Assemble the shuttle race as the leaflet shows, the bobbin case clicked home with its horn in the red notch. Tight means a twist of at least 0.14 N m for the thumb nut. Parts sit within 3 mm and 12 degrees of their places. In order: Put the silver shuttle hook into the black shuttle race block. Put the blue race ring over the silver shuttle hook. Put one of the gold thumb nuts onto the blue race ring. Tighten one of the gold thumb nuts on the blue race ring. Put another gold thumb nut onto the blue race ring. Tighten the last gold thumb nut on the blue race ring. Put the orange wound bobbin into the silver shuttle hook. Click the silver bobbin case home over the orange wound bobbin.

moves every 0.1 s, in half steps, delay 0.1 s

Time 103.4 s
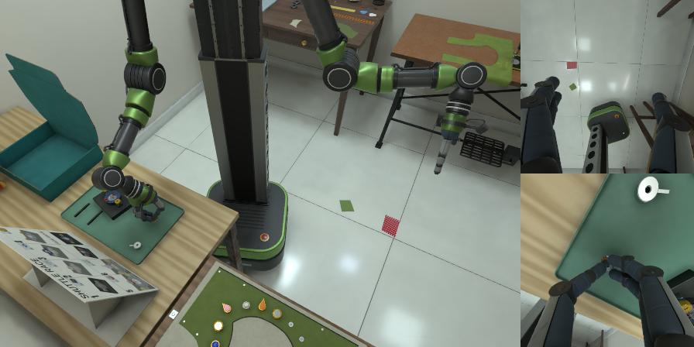C549 R394742417500600500400500495001t500490645i512509647m488509646e405649490 L638689430514599491444500417126t500575645i512426647m488426647e558641476

R379470565499598502500t500509496i500491496
R378472566500598503500m500493497
R378474566502596501500
R384478561502590501500
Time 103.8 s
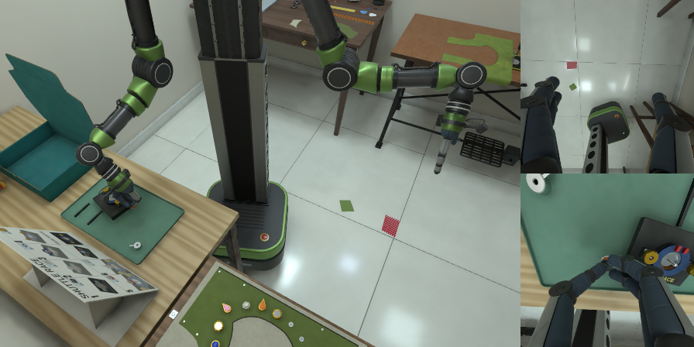C549 R374737428501600500413501550001t500490645i512509647m488509646e409650500 L638689430514599491444500417126t500575645i512426647m488426647e559641476

R397484556502580501500
R418492545500564503500
R441500532500546503500
R465502518500526503500
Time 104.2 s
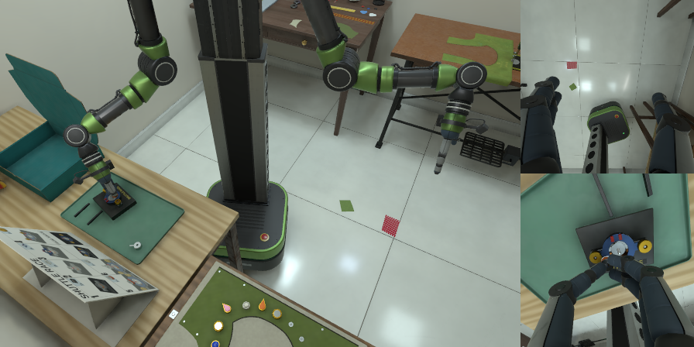C549 R358734437501600500444501583001t500490645i512509647m488509646e411650502 L638689430514599491444500417126t500575645i512426647m488426647e559641476

Rt500508497i500492497m500495498
Rt500506498i500494498m500496499
hold
Rm500496498
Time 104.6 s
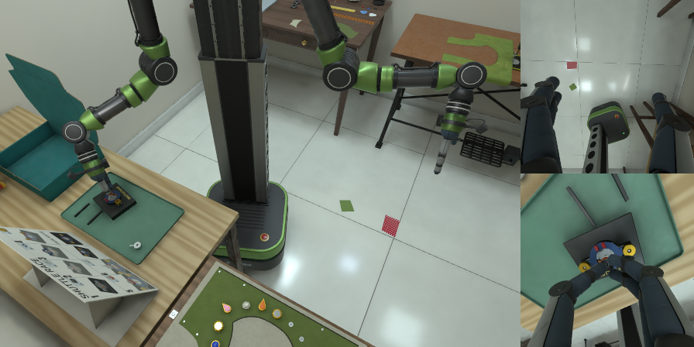C549 R355734438500600500450500587001t500490645i512509647m488509646e411650502 L638689430514599491444500417126t500575645i512426647m488426647e559641476

hold
R500502500
R501504498
R503508497
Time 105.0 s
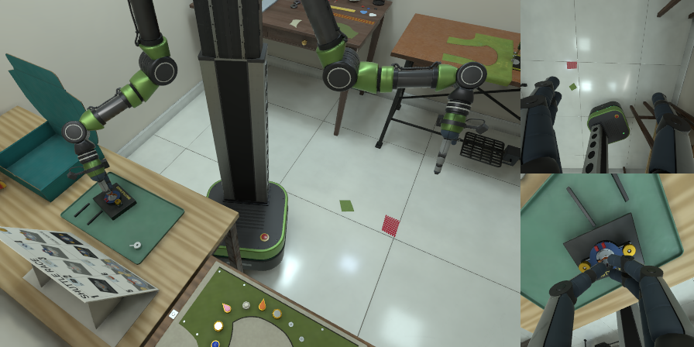C549 R355734438500600500450500587001t500490645i512509647m488509646e411650502 L638689430514599491444500417126t500575645i512426647m488426647e559641476

R501510498498500499500
R500512500
R499512502
R499512502
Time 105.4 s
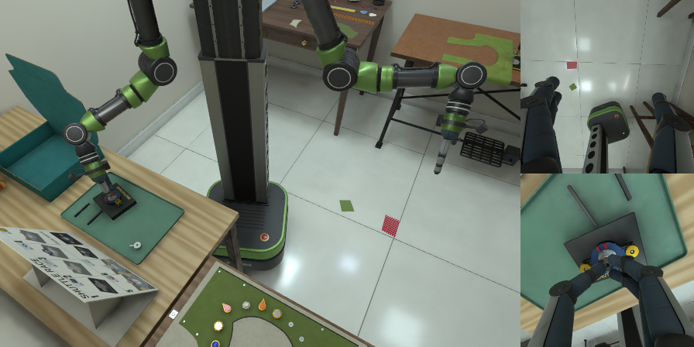C549 R355736437500600500450500587001t500490645i512509647m488509646e410650502 L638689430514599491444500417126t500575645i512426647m488426647e559641476

R499512502
R499512502
R500512503
R499512502
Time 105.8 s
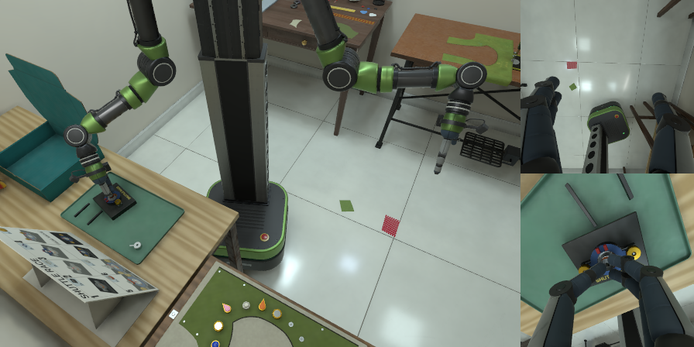C549 R355738437500600500450500587001t500490645i512509647m488509646e409650501 L638689430514599491444500417126t500575645i512426647m488426647e559641476

R499512502
R499512502
R499512502
R499510502
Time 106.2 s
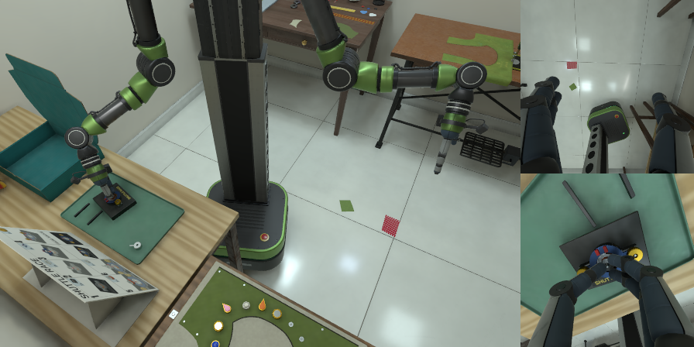C549 R355740438500600500450500587001t500490645i512509647m488509646e409650501 L638689430514599491444500417126t500575645i512426647m488426647e559641476

hold
hold
Rt500508497i500492497m500494498
Rt500509496i500491496
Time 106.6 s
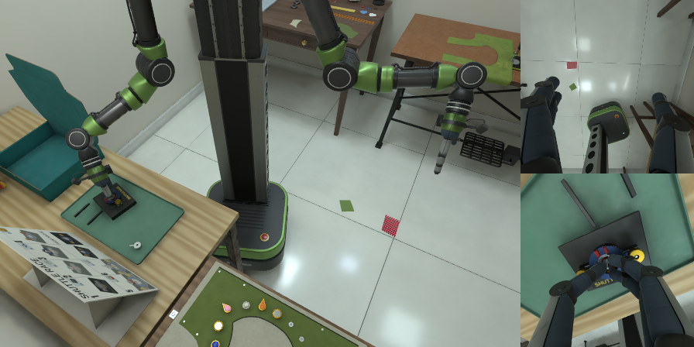C549 R355741437500600500450500587001t500491645i512509647m488509646e409650501 L639689430514599491444500417126t500575645i512426647m488426647e559641476

Rm500493497
hold
Rt500505497i500495497m500497498
Rt500497500i500502499m500503500
Rt500492501i500507500m500507501
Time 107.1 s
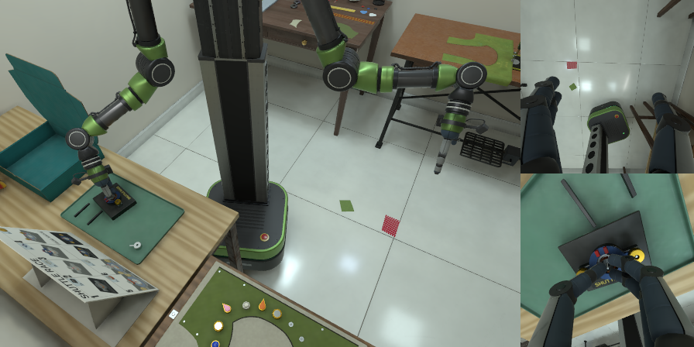C549 R355741437500600500450500587002t500491644i512510647m488510646e409650501 L639689430514599491444500417126t500575645i512426647m488426647e559641476

Rt500491501i500508500m500508501
Rt500490502
Rt500495501i500503500m500503500
Rt500498500i500502500
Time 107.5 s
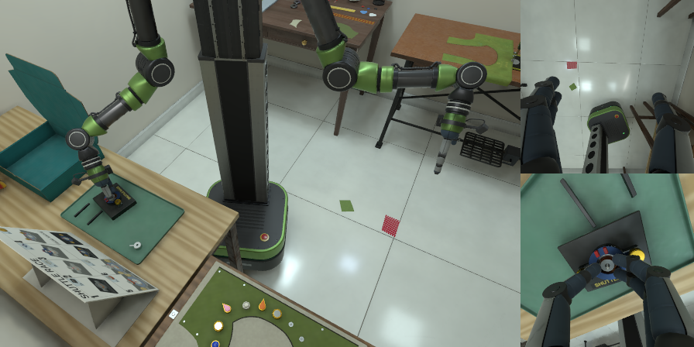C549 R355741437500600500450500587018t500481645i512517647m488517647e409650501 L638689430514599491444500417126t500575645i512426647m488426647e559641476

R499498502t500495500i500505500m500504500
R503484497500502500500t500495500i500504500m500504500
R510468488499504502500
R533464459494510501500t500499500
R555474431492516501500
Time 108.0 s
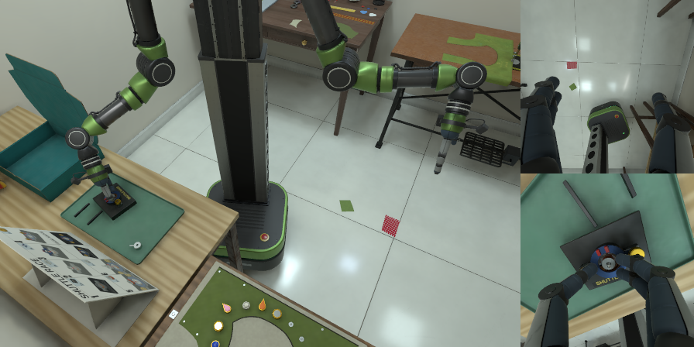C549 R356738436500600499451500587026t500477646i512521647m488521647e410650502 L638689430514599491444500417126t500575645i512426647m488426647e559641476

R576490402490522500500t500501500
R587502385487526500500
R593514377486528499500
R596520377483530499500
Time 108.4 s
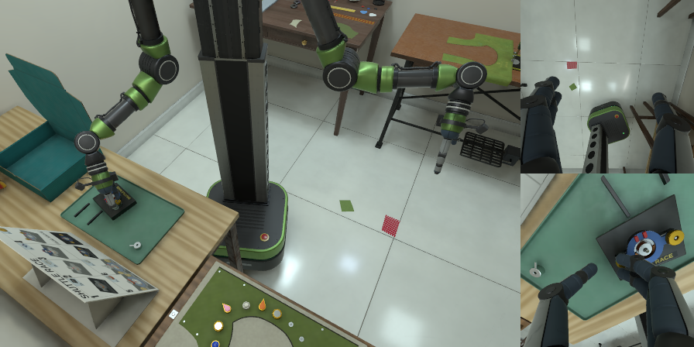C549 R368736419499600494463505593026t500477645i512521647m488521647e411650503 L639689430514599491444500417126t500575645i512426647m488426647e559641476

R591522383486528499500
R582522394486526499500
R566520414488520498500
R548516436488514498500
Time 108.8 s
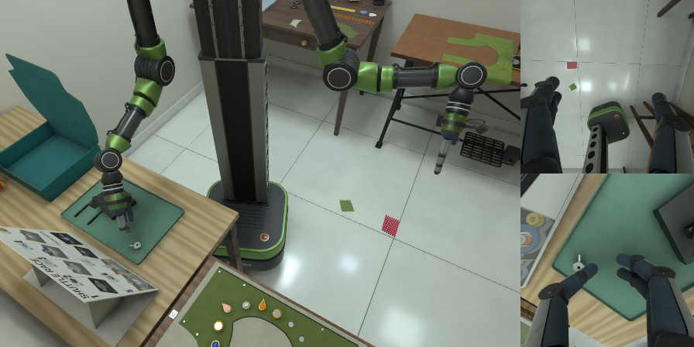C549 R383740400497599487478512597026t500478645i512521647m488521647e408650496 L638689430514599491444500417126t500575645i512426647m488426647e558641476

R529508464493508499500
R513504484
hold
hold
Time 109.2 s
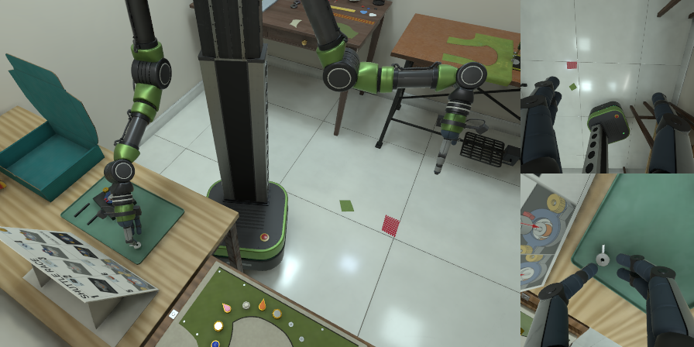C549 R389742393497599484483515597026t500478645i512521647m488521647e408650493 L638689430514599491444500417126t500575645i512426647m488426647e558641476

hold
R498504490514500496500
R498510480525500494500
R499520476529500495500
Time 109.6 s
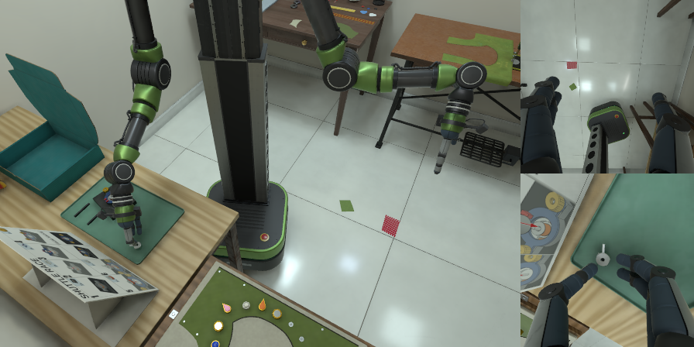C549 R389743392498599489483510598026t500478645i512521647m488521647e406649489 L639689430514599491444500417126t500575645i512426647m488426647e559641476

R500530484524500496500
R499528494
R498516499
hold
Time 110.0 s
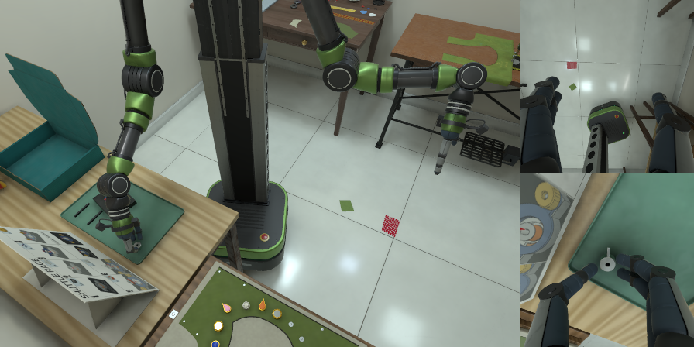C549 R389747389500600500483500599026t500478645i512521647m488521647e404647479 L638689430514599491444500417126t500575645i512426647m488426647e558641476

hold
hold
R499500502t500505500i500495500m500495500
hold
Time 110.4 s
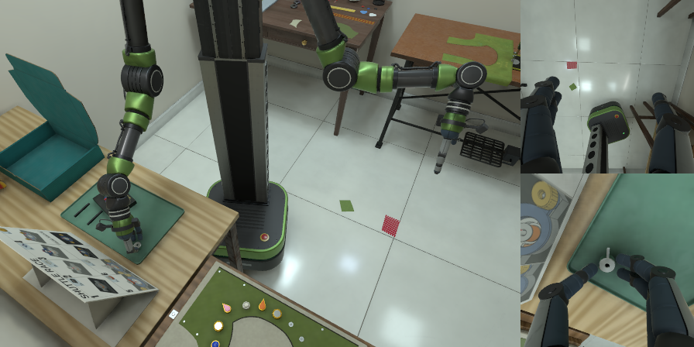C549 R389747390500600500483500599025t500478645i512520647m488520647e404647479 L638689430514599491444500417126t500575645i512426647m488426647e558641476

Rt500505500i500495500m500495500
Rt500505500i500495500m500495500
Rt500505500i500495500m500495500
Rt500505500i500495500m500495500
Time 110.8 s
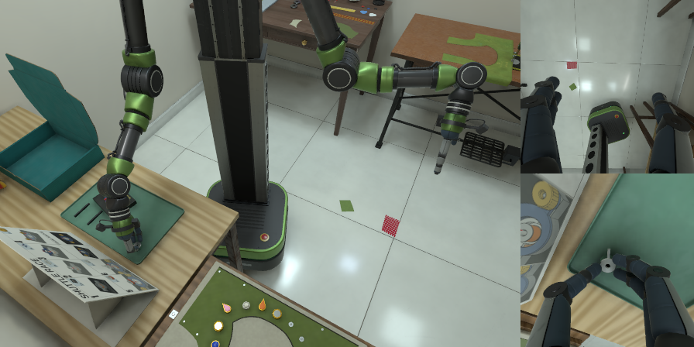C549 R389747389500600500483500599012t500485646i512514647m488514647e404647479 L638689430514599491444500417126t500575645i512426647m488426647e558641476

Rt500505500i500495500m500495500
Rt500500499i500494500m500497500
Rt500504498i500497498m500496498
Rt500507497i500495497m500494497
Rt500508497i500495497
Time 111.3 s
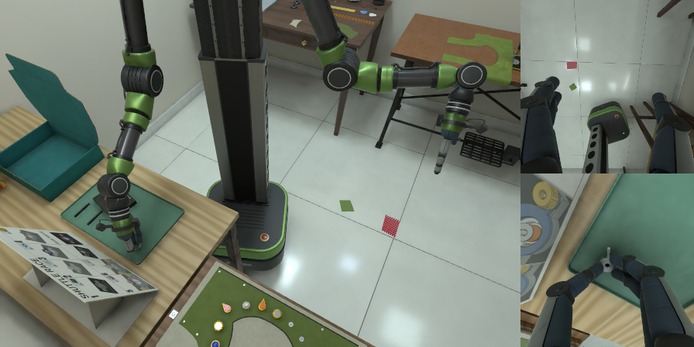C549 R389747390500600500483500599007t500487645i512511647m488511647e404647479 L639689430514599491444500417126t500575645i512426647m488426647e558641476

Rt500508497i500494498m500494498
Ri500493497m500493497
Rt500509496
Rt500510496i500492497m500492497
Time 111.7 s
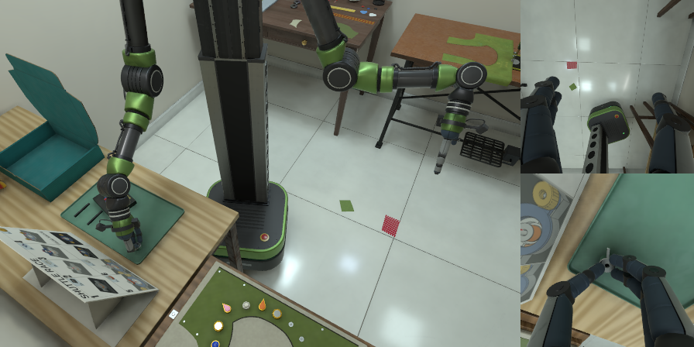C549 R389747389500600500483500599006t500488645i512511647m488512647e404647479 L638689430514599491444500417126t500575645i512426647m488426647e558641476

hold
R497498503t500512495i500491496m500490496
R492488514500496500500
R479474529500488500500t500513494i500489495m500489495
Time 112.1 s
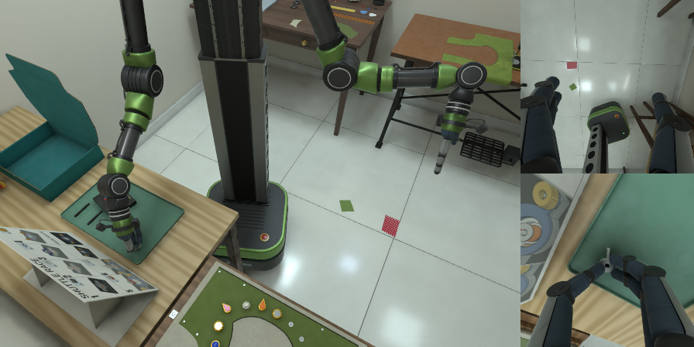C549 R389747390500600500483500599006t500488645i512511647m488512647e404647480 L638689430514599491444500417126t500575645i512426647m488426647e558641476

R457462560500472500500
R437458588500458500500t500515494i500488495m500488495
R420456613500448500500
R410456625500440500500
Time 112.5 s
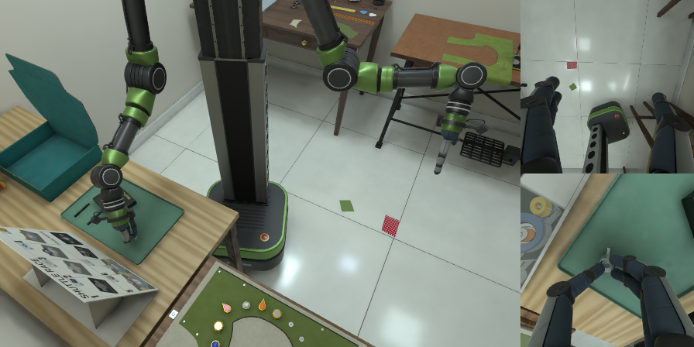C549 R381741400500600500467500594006t500488645i512511647m488512647e405649491 L638689430514599491444500417126t500575645i512426647m488426647e558641476

R405458631500438500500
R405462631501436498500
R410468625501440498500
R419474614501446498500
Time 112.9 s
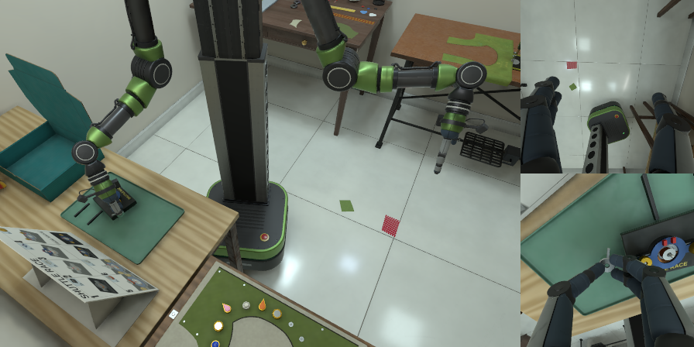C549 R366734422500600499436501577006t500488645i512511647m488512647e407650498 L638689430514599491444500417126t500575645i512426647m488426647e559641476

R435486591502456501500
R452496566502468501500
R472500539
R485502519503492500500
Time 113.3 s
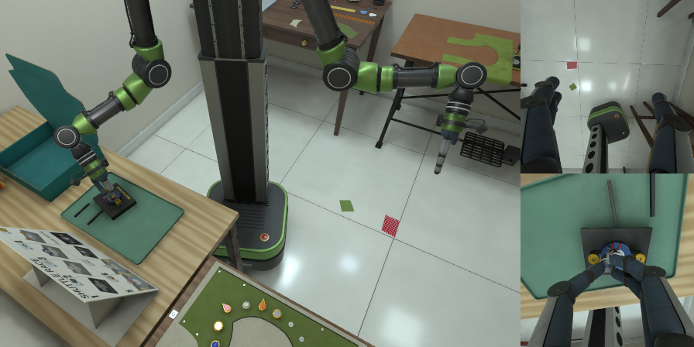C549 R356732436500600499419501559006t500488645i512511647m488512647e406650498 L638689430514599491444500417126t500575645i512426647m488426647e559641476

hold
hold
hold
hold
